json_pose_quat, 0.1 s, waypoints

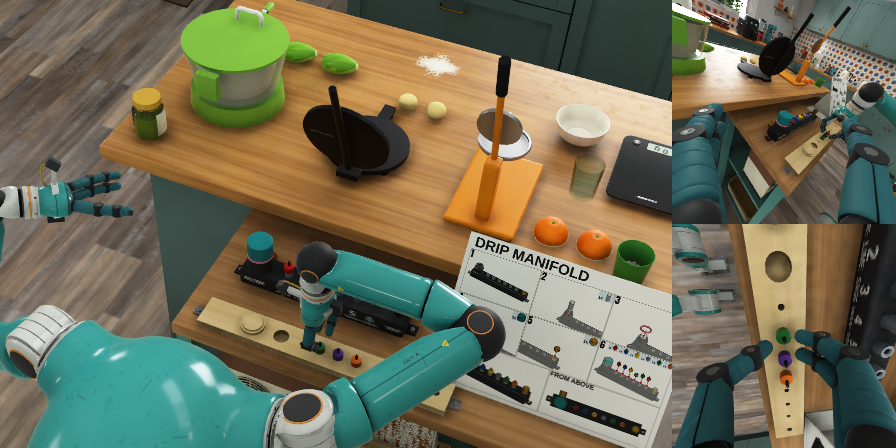R 400 -121 863, 10 0 -99, 99 0 10, 24, tips 0 -21 145, 12 20 146, -12 20 147. L 407 301 1054, 65 -75 -14, -68 -65 33, 126, tips 0 75 145, 12 -74 147, -12 -74 147. Base. Camera -696 -577 2365, 66 26 -71, 40 -92 3
{"right": {"position": [0.400, -0.121, 0.863], "rotation": [0.036, 0.707, 0.706, 0.038], "gripper": 0.024, "thumb": [0.000, -0.021, 0.145], "index": [0.012, 0.020, 0.146], "middle": [-0.012, 0.020, 0.147]}, "left": {"position": [0.407, 0.301, 1.054], "rotation": [0.369, 0.730, -0.195, 0.541], "gripper": 0.126, "thumb": [0.000, 0.075, 0.145], "index": [0.012, -0.074, 0.147], "middle": [-0.012, -0.074, 0.147]}, "base": [0.000, 0.000, 0.000]}

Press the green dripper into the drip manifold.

{"right": {"position": [0.400, -0.121, 0.859], "rotation": [0.035, 0.707, 0.706, 0.037], "index": [0.012, 0.019, 0.146]}}
